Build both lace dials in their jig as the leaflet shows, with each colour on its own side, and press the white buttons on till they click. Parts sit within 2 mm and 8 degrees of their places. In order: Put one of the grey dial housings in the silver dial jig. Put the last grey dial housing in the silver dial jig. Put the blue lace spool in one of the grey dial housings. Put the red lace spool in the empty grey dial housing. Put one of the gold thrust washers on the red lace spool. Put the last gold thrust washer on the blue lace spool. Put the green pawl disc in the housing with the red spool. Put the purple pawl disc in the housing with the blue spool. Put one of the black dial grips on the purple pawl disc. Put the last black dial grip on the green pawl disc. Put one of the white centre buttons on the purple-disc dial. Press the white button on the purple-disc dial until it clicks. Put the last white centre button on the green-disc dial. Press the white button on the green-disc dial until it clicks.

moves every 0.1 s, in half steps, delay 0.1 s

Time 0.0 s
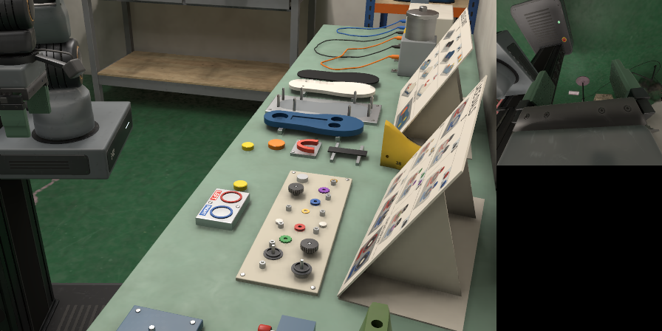C527 R406601476500600500498500400094e391525555

hold
B504500500
B515500500
B530500500
B543500499
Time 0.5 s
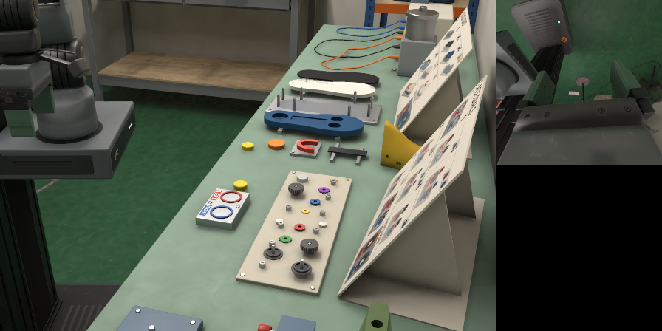C527 R410601476500600500498500400094e394525555

B551500499
B556500499
B557500499
B554500499
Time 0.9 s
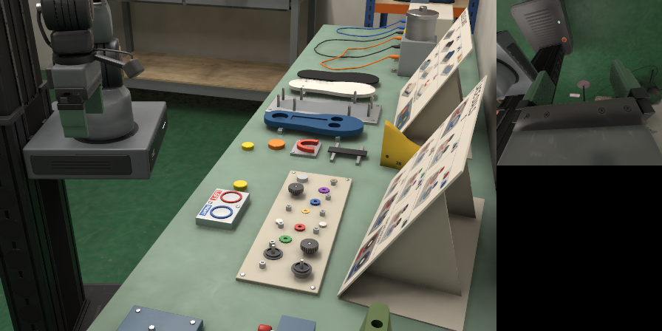C527 R433601475500600500498500400094e415525555

B547500499
B536500500
B522500500
B509500500
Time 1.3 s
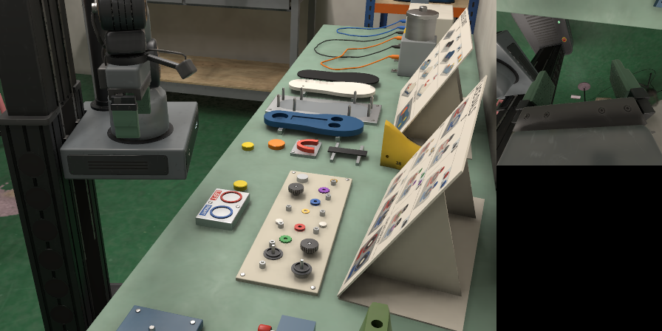C527 R452601475499600500498500400094e436525554

hold
hold
hold
R504502498500500500460
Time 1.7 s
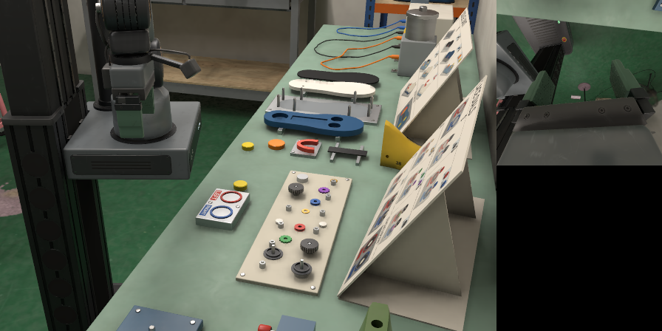C527 R453601475500600500498500400094e439525554

R520508490500502500460
R540516479500504500460
R561526470500506500500
R573536464498508499460
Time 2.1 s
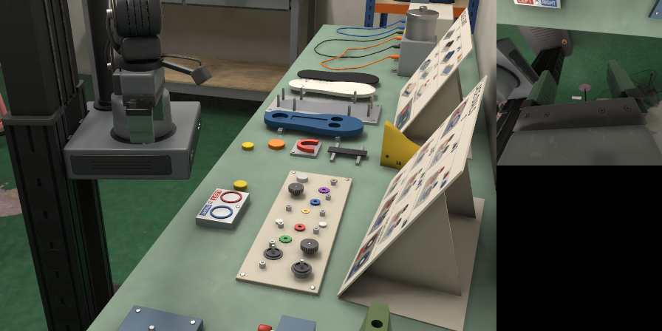C527 R459604472499600500496500400080e440526551

R577540462498510499460
R577542462500510500465
R579544463500508500500
R580544462500508497500
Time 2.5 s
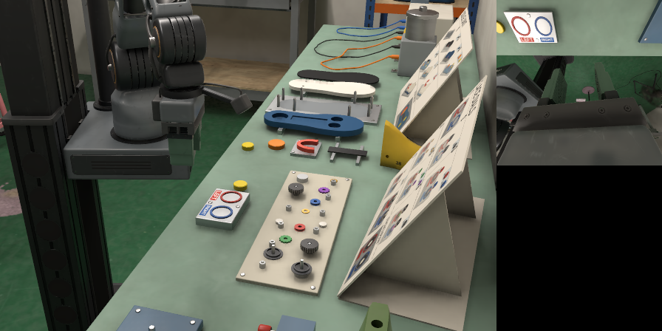C527 R476613463499600500489500401044e447530538

R577544462500510497500
R575546461498510499500
R575546461498508499500
R577546462500508500500
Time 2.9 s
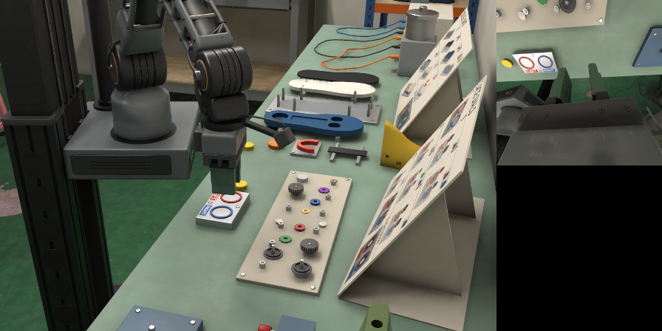C527 R493623455500600500482500402031e457538526

R576548464500508500500
R574550462498508499500
R574550462498508499500
R570548465498508499500
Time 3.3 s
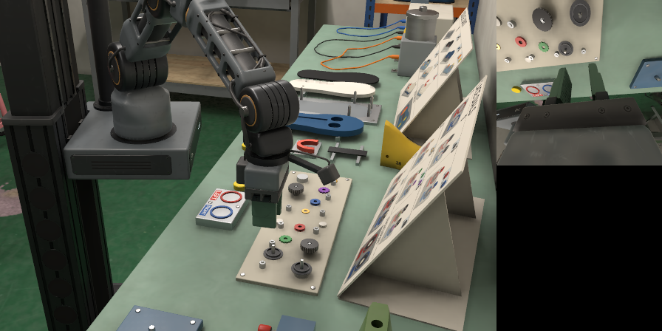C527 R510633447499600500476500403031e467551515

R554540473498506499500
R535526483498504499500
R517514490
R506506495501502498500
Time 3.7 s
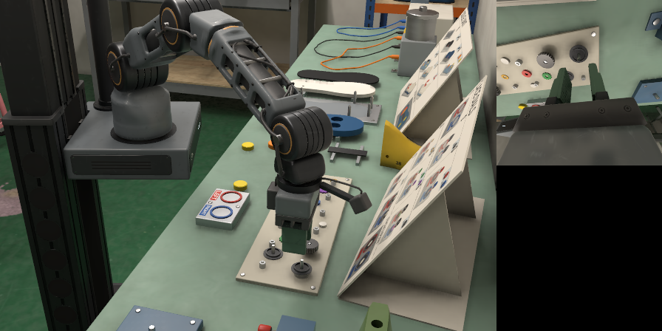C527 R520641441500600500472500404031e475565509

hold
R501500498
hold
hold
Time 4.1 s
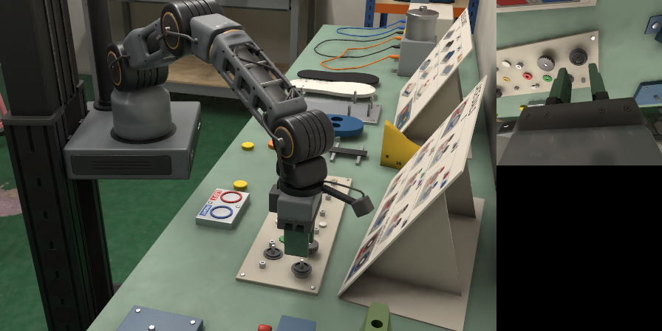C527 R521642441500600500471500404031e476567508

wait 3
R503514500
R508530499
R511536498
R510532497
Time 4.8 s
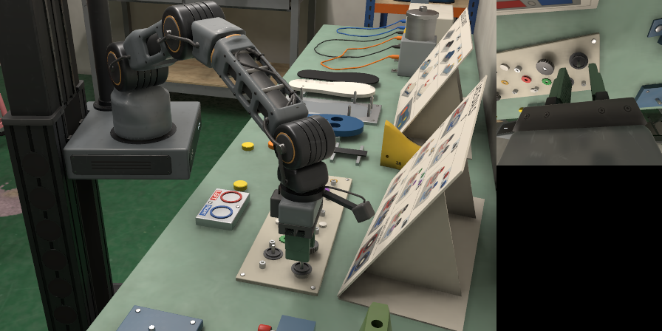C527 R522645441500600500471500404031e476569508

R506528499
R503524500
R500516500
R500510500
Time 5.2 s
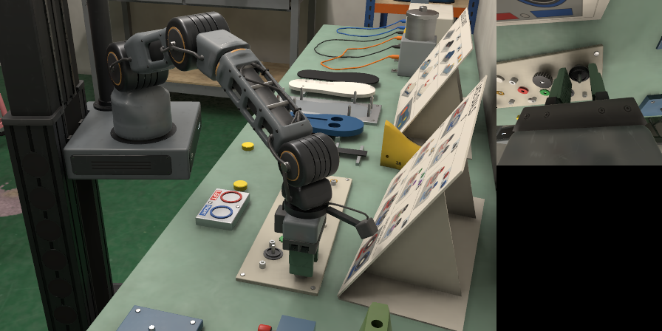C527 R523651440500600500471500404031e478573506

hold
hold
R500506500500500500485
hold
hold
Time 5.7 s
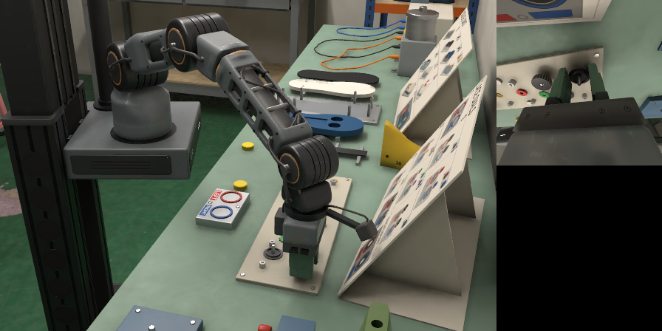C527 R523652440500600500471500404031e478574506

hold
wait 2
R499494502
R495482506
R475476531
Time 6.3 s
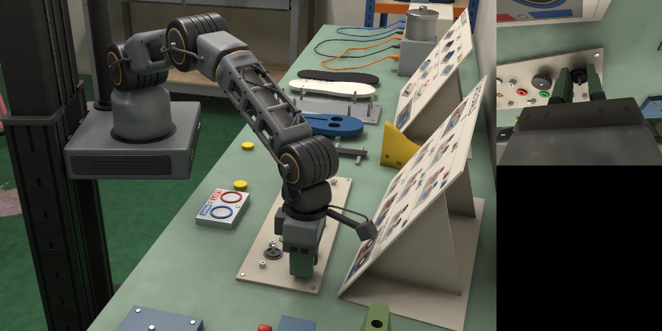C527 R523652441500600500471500404026e478573506

R452480559
R441486571
R440492573
R441496574
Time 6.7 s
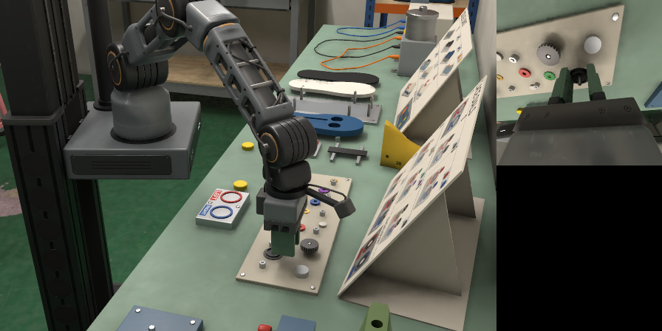C527 R514648451501600499472500404026e472557513

R440498575
R439500574
R440504573
R441506574500500503500
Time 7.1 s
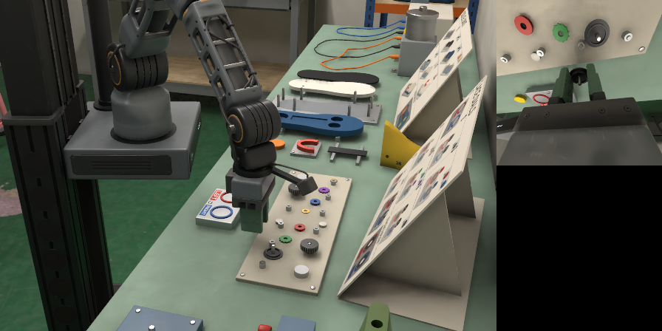C527 R501647468501600499472500404026e465543523

R444508570
R457508555
R473506534
R484504518
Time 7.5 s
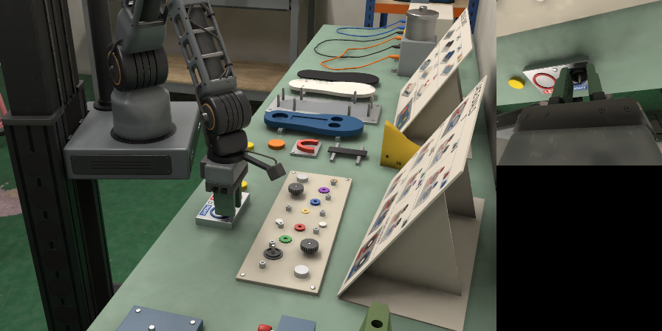C527 R489649483500600499472499404026e459536531

R494502508
R499502502
hold
hold
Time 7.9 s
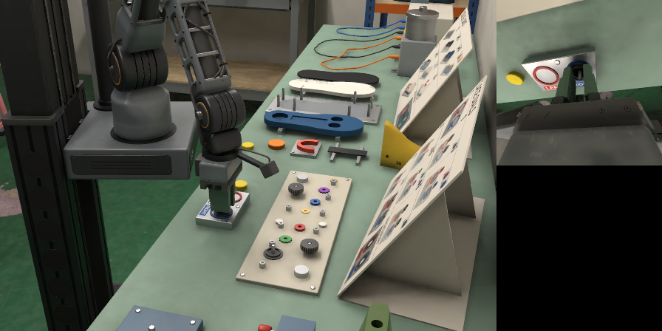C527 R487649485500600500472500404016e458535532

R501500498494500495500
R502500497489500492500
R501500498487500491500
R500500500489500492500
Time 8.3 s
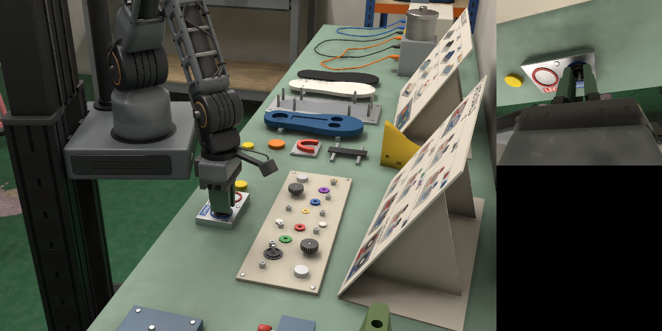C527 R488649485503600495472496404016e457534533

hold
hold
hold
R500500500500500500484
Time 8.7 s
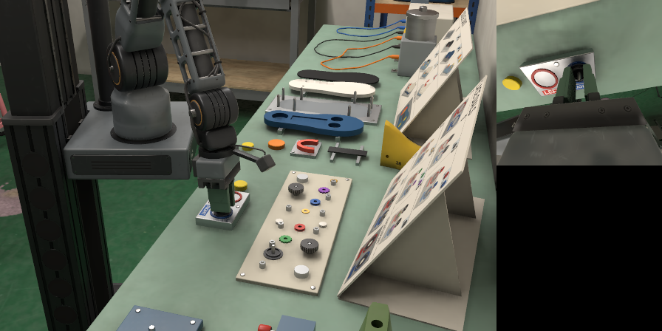C527 R488649485506599490471493404016e456533535

hold
hold
hold
hold
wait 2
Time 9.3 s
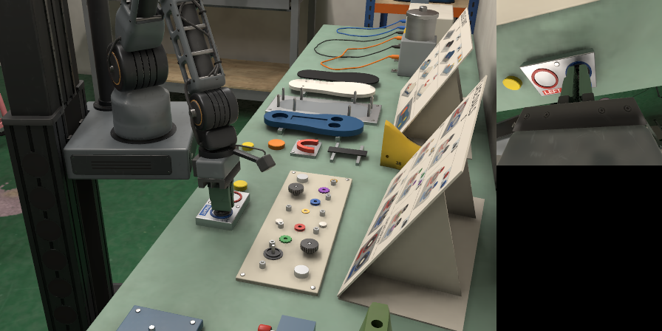C527 R488649485506599490471493404005e456533535

hold
hold
R498500503503500502500
R496500505508500506500
R499502502515500511500
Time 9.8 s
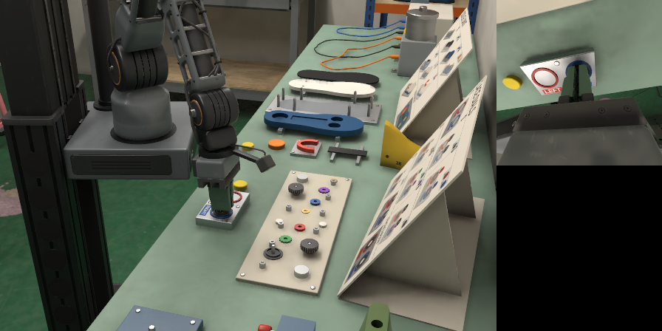C527 R487649485505600492471494404005e456533535

R501504498515500511500
R501506498
hold
hold
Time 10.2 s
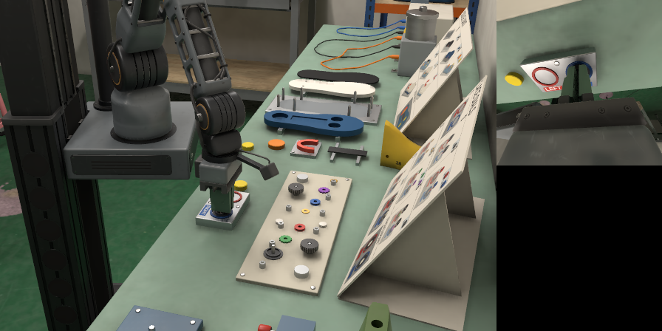C527 R487650485500600500472500404005e458535532

hold
hold
R500502500500500500527
hold
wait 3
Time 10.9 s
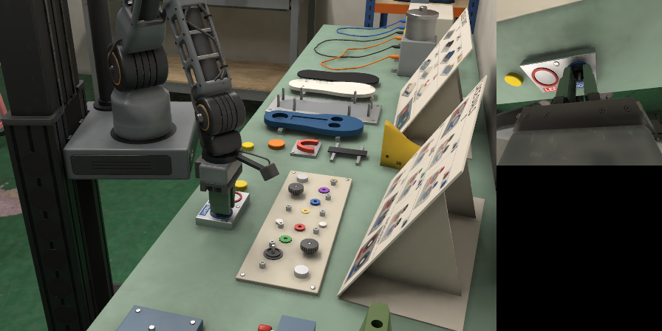C527 R487650485499600500472500404021e458535532

hold
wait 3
R500496500
R500494500
hold
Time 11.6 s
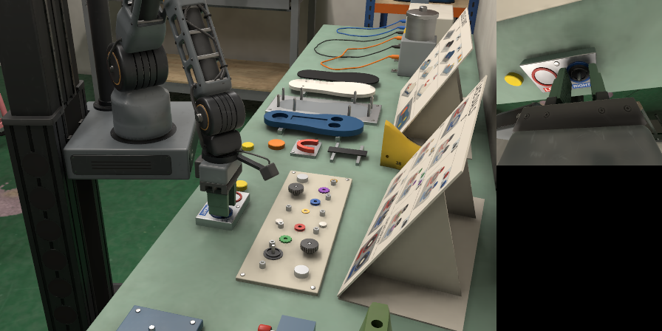C527 R487650485500600500472500404032e458535532

hold
hold
R500490500
R502480497500502500500
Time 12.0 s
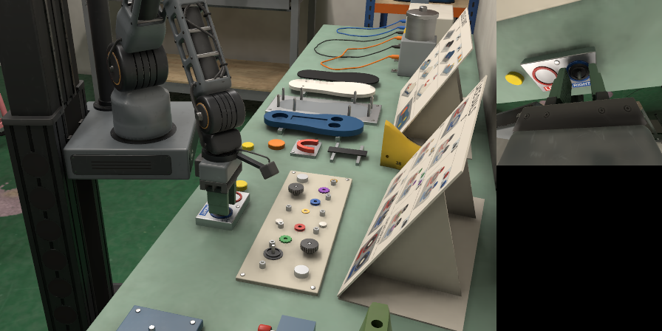C527 R487649485499600500472500404032e458535532

R522480474500516500500
R542486449500530500500
R551494436500536500500
R551498436500536500500
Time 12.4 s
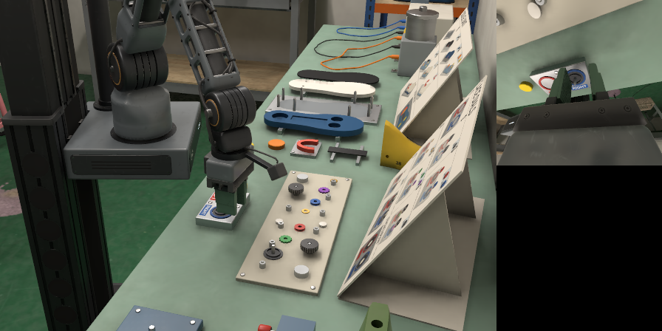C527 R493646478499600500457499410032e459536531

R551500436501532498500
R551502436500526497500
R551504436498516499500
R549506439
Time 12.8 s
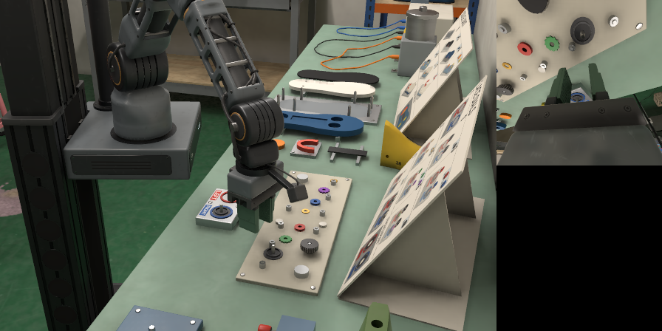C527 R505646463500600500438500422032e466545522

R538506451
R526506467
R516504482
R507502490
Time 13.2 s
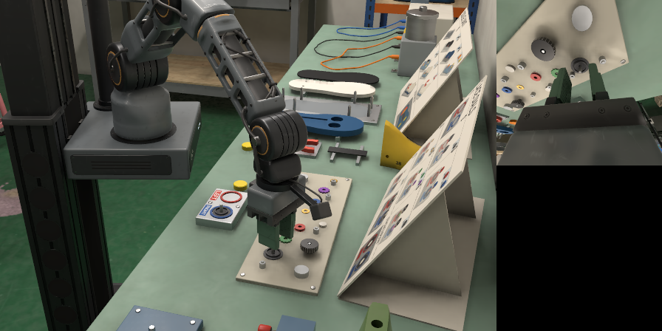C527 R512647454500600500437500422032e471554515

hold
hold
hold
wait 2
R502516501
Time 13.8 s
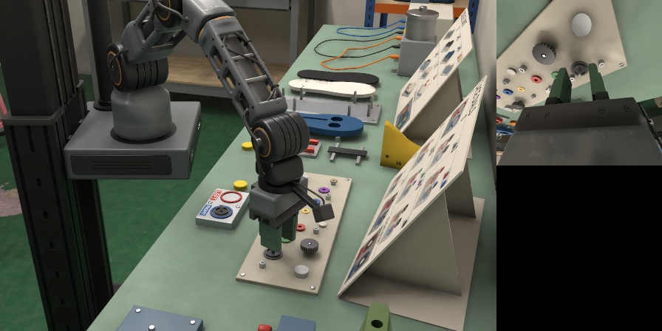C527 R513647453500600500437500422032e472555514

R502532501
R500534500
R500526500
R500516500
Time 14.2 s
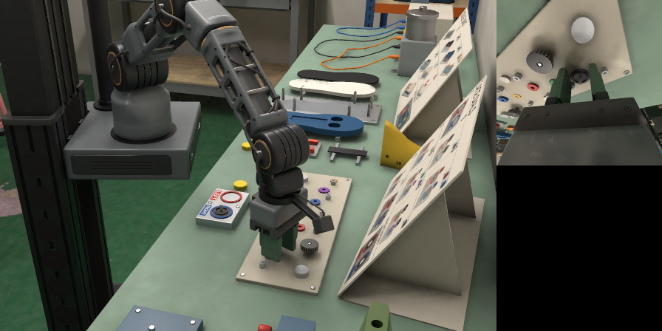C527 R513653453500600500437500422032e473558513

R500510500
hold
R500504500500500500485
hold
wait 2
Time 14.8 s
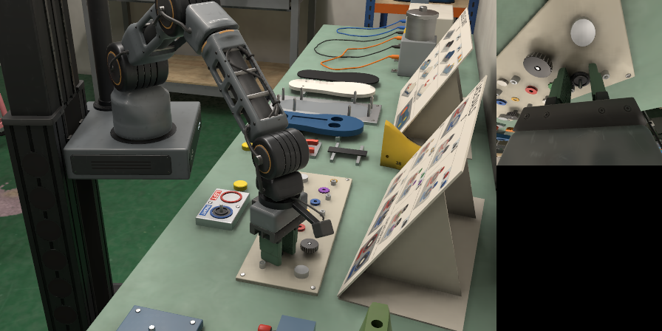C527 R513654453500600500437500422032e473559512

hold
hold
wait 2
R500478500
R497454508500498500500
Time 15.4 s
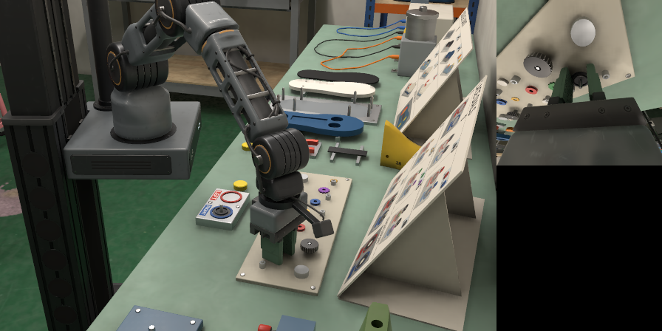C527 R513654453500600500437500422026e473559512

R482458541500490500500
R468480575500482500500
R463494592502478501500
R461498595502478501500
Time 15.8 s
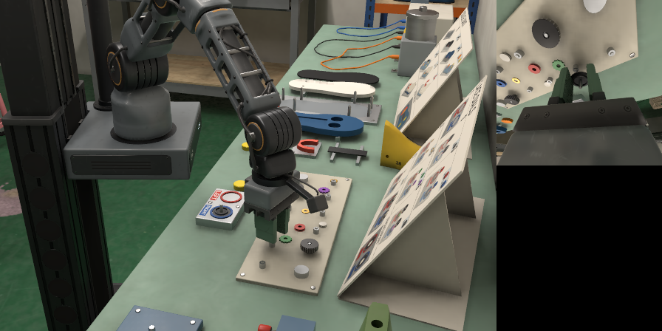C527 R509647461500600499443500418026e469549519

R461502595502478501500
R461506595500478500500
R462508593500478500500
R463510589502478501500
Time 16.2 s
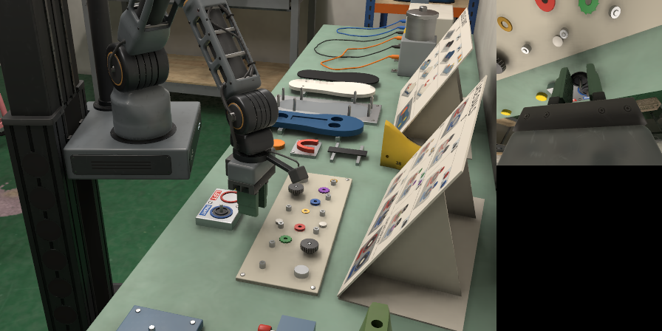C527 R501648483500600499458499409026e464538531

R471510568502484501500
R481508543502490501500
R492506521
R497504508500498500500
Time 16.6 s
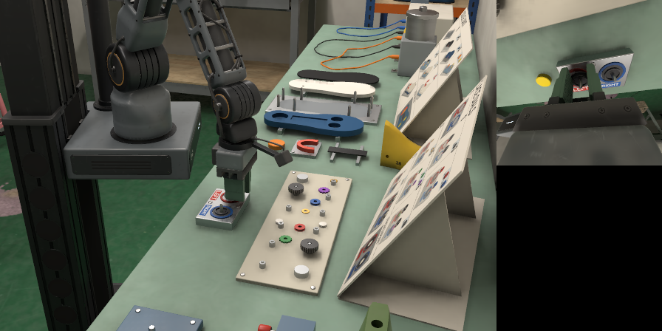C527 R494650498500600500470500405026e460533538

R498502503
hold
hold
hold
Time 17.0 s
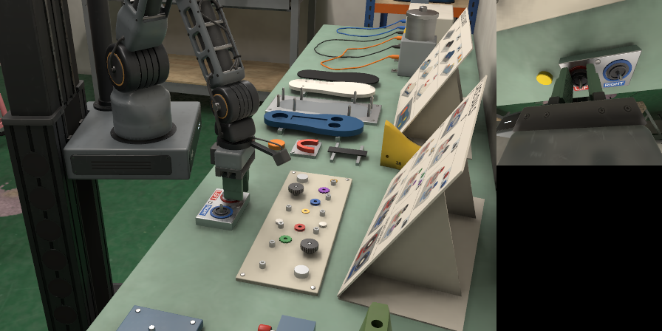C527 R494650499500600500471500404026e460533539

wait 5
R501502498
R501504498
R501504498
R500504500
R500508500
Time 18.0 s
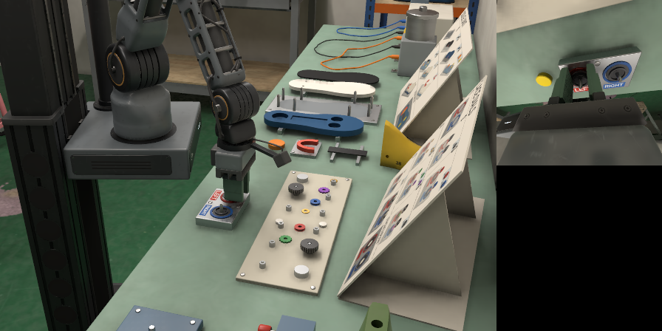C527 R494651499500600500471500404026e461533538

R500510500
R500506500
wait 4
R500500500
hold
hold
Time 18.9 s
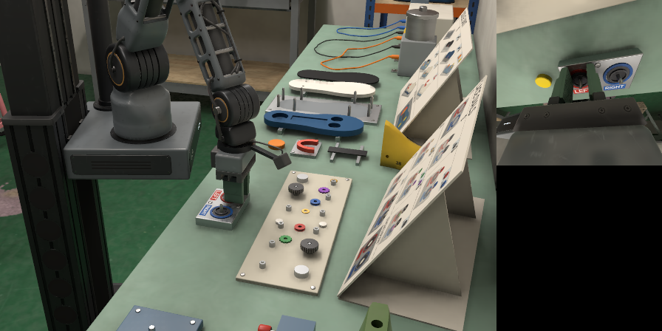C527 R494652499500600500471500404026e461534538

hold
R500500500500500500510
R500500500500500500506
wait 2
R500492500
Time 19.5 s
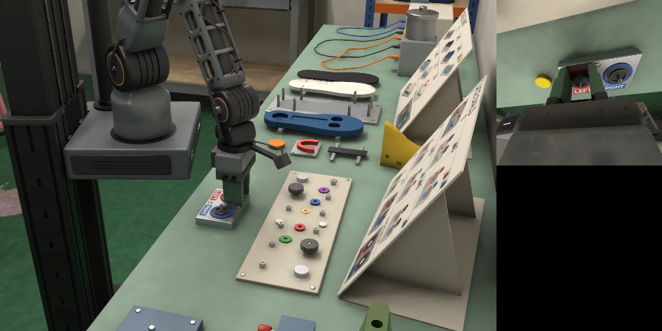C527 R494652499500600500471500404034e461534538

R500474500
R516466499
R554476500
R589490500500500500497
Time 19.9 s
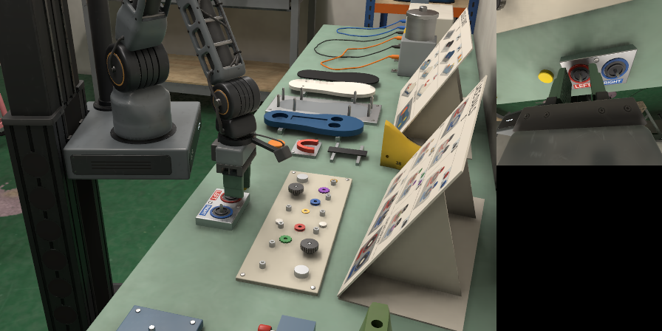C527 R495647499500600500471500404032e459532540

R602498500
R602502500
R600508499
R590510499
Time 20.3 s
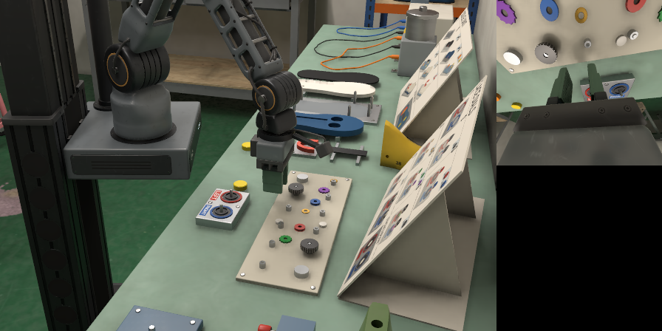C527 R516646499499600500471499404029e470537538

R566508498
R540506499
R518506499
R508502499
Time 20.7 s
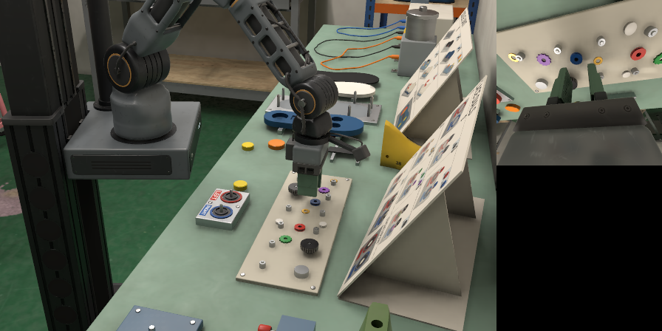C527 R531648498499600500471499404029e478543536

hold
hold
hold
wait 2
R499514502
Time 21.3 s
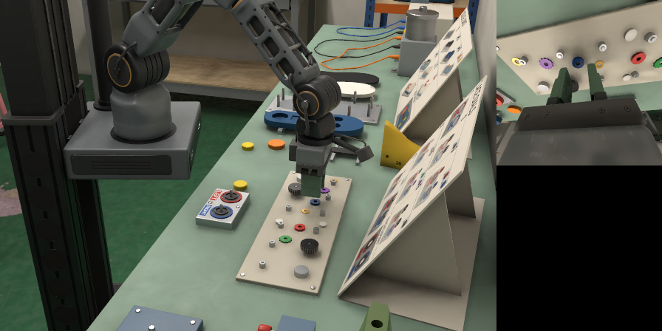C527 R532648498500600500471500404029e479544536

R500526503
R502526501
R500520500
R498514499
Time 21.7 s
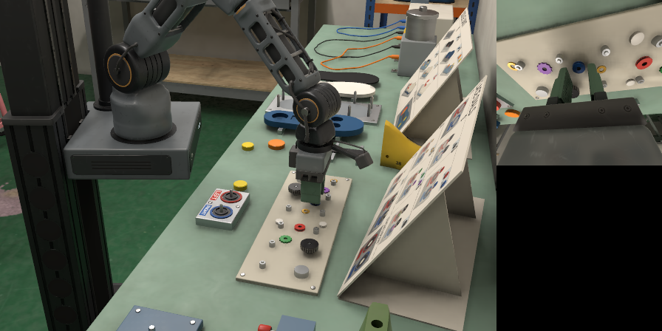C527 R532652499500600500471500404029e481546535

R500508500
hold
R500500500
R500500500500498500482
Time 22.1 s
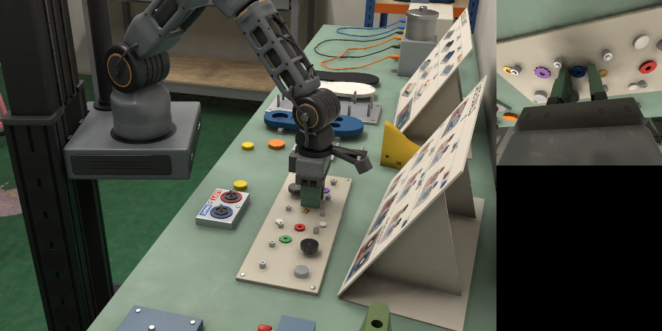C527 R532654499500600500471500404029e481547535

hold
hold
hold
hold
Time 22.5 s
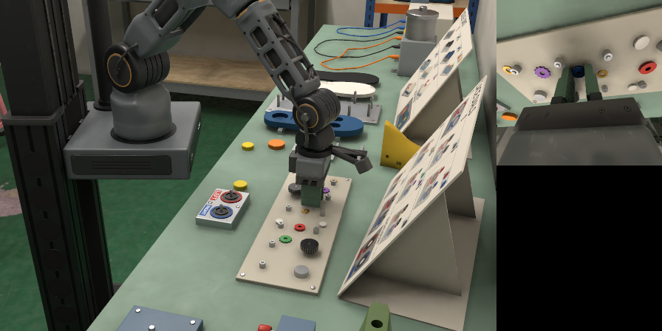C527 R532654499500600500472500404020e482547535

hold
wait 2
R500480500
R494462498
R458462489
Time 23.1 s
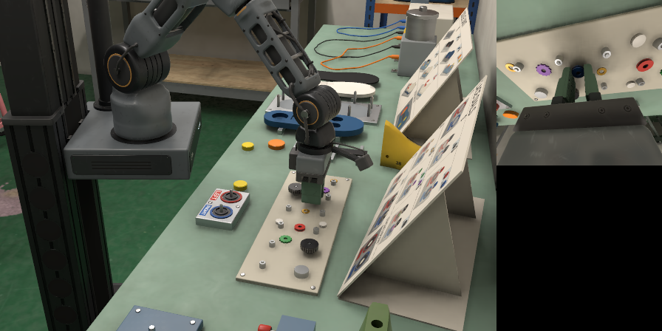C527 R532653498500600500472500404018e481546535

R422476478
R406484473
R404488475
R406492476
